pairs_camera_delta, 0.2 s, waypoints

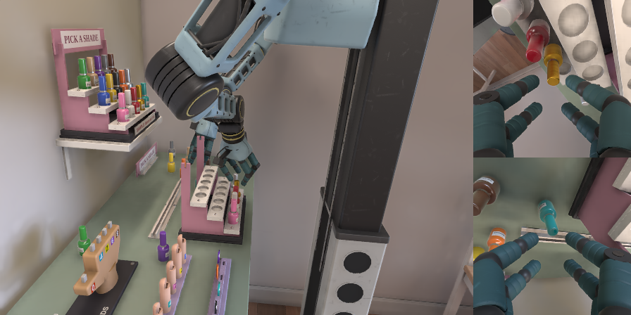R -129 8 1055, -32 94 12, 23 20 -95, 29, tips 18 -23 131, 19 22 131, -19 22 131, -19 -22 131. L 11 51 934, 14 77 62, -83 -25 50, 28, tips 19 22 131, 19 -22 131, -19 -20 130, -19 19 130. Base. Camera 511, 6 -93 -37

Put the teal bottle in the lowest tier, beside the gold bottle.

R: position x=-6 y=+7 z=-3 rotation rx=-0.9 ry=+0.2 rz=+1.6 grip=-1 thumb thumb_x=+0 thumb_y=-1 thumb_z=+0 index index_x=+0 index_y=+0 index_z=+0 middle middle_x=+0 middle_y=+0 middle_z=+0 ring ring_x=+0 ring_y=+0 ring_z=+0 | L: position x=+8 y=-13 z=-30 rotation rx=+2.3 ry=-7.1 rz=-3.4 grip=+1 thumb thumb_x=+0 thumb_y=+0 thumb_z=+0 index index_x=+0 index_y=-1 index_z=+0 middle middle_x=+0 middle_y=-3 middle_z=+1 ring ring_x=+0 ring_y=+3 ring_z=+1 | base forward=+0 left=+0 turn_left=+0.0
